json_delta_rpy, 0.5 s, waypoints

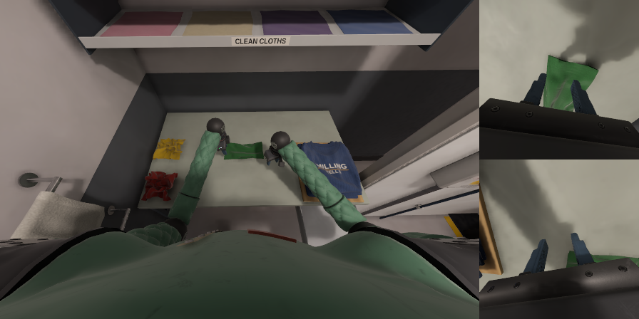R 602 -192 871, 5 -1 -100, -36 93 -3, 43. L 683 84 883, 8 -14 -99, 100 1 8, 45. Base. Head 0 58. Camera 130 -3 1663, 52 0 -85, 0 -100 0

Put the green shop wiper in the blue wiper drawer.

{"right": {"position": {"x": 126.4, "y": 50.9, "z": -23.2}, "rotation": {"roll": 2.1, "pitch": 0.9, "yaw": -20.4}}, "left": {"position": {"x": -0.1, "y": 0.3, "z": -0.1}}, "base": {"forward": -0.2, "left": -0.1, "turn_left": 0.0}, "head": {"pan": -0.1, "tilt": -0.1}}
